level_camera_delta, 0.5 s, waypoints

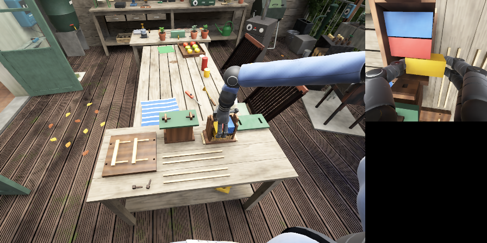R 206 723 615, -1 99 10, 10 10 -99, 83, tips 0 -55 177, 15 51 178, -15 51 178. Base. Camera 862, 0 73 68, 100 0 0

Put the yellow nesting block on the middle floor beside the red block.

R500506500500500500503t500498500i500502500m500502500 B500500500
